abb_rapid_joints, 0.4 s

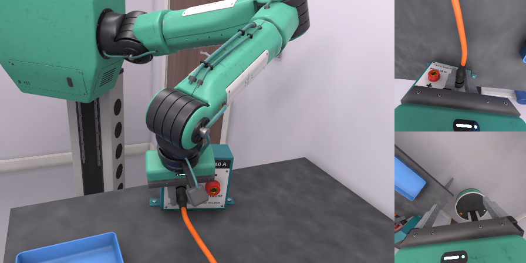R joints 107 3 -88 77 -74 96 -105, 569 103 236, 0 0 -100, 0 -100 0, 110. L joints -41 112 25 105 112 -87 -136, 439 486 62, -36 -2 -93, 34 -93 -12, 21. Torso joints 583. Base. Camera 913 589 430, -89 -16 -43, -21 97 8
T_ROB_R: MoveAbsJ [106.9,2.7,-88.1,76.9,-74.1,96.3,-104.6], vmax, fine, tool0;
T_ROB_R: g_MoveTo 110.0;
T_ROB_L: MoveAbsJ [-41.4,112.3,25.1,105.1,111.7,-87.3,-135.8], vmax, fine, tool0;
T_ROB_L: g_MoveTo 20.6;
Set_torso [583.0];
Set_base [0.0,0.0,0.0];

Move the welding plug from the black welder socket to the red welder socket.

T_ROB_L: MoveAbsJ [-45.7,123.7,23.0,105.9,108.3,-90.0,-125.8], vmax, fine, tool0;
T_ROB_L: g_MoveTo 0.2;
